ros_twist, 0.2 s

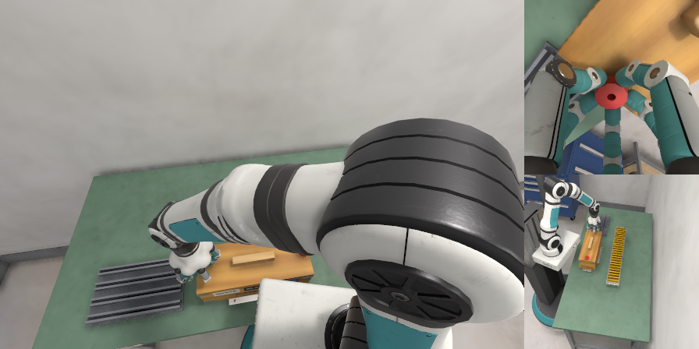R 196 390 160, 0 0 -100, -99 -12 0, 28, tips 0 -22 146, 20 -8 146, 13 17 146, -12 19 146, -21 -6 146. Base. Camera 15 198 826, 61 7 -79, 12 -99 0

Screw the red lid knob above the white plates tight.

twist: {linear: {x: 0.000, y: 0.000, z: 0.003}, angular: {x: 0.00, y: 0.00, z: -1.96}}
gripper: {position: 0.013}
thumb: {thumb_x: 0.000, thumb_y: 0.000, thumb_z: 0.000}
index: {index_x: 0.000, index_y: 0.000, index_z: 0.000}
middle: {middle_x: 0.000, middle_y: 0.000, middle_z: 0.000}
ring: {ring_x: 0.000, ring_y: 0.000, ring_z: 0.000}
little: {little_x: 0.000, little_y: 0.000, little_z: 0.000}
cmd_vel: {linear: {x: 0.000, y: 0.000}, angular: {z: 0.00}}
